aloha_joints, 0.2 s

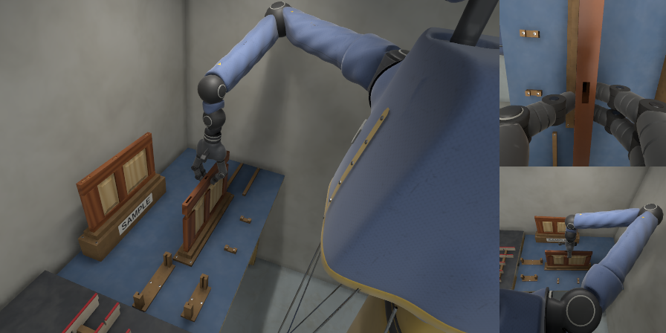R joints 98 46 -120 124 -66 -12 167, 597 -240 254, 4 0 -100, 100 -3 4, 13, tips 0 -18 175, 15 18 177, -15 18 177. Torso joints 927. Base. Camera 246 601 972, 19 -80 -58, -95 -30 11
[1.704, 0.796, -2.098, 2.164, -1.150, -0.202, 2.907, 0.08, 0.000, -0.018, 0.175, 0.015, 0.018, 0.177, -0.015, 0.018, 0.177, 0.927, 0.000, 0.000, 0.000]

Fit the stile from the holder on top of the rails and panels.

[1.689, 0.797, -2.102, 2.156, -1.140, -0.214, 2.897, 0.00, 0.000, 0.002, 0.166, 0.015, 0.001, 0.171, -0.015, 0.002, 0.172, 0.927, 0.000, 0.000, 0.000]
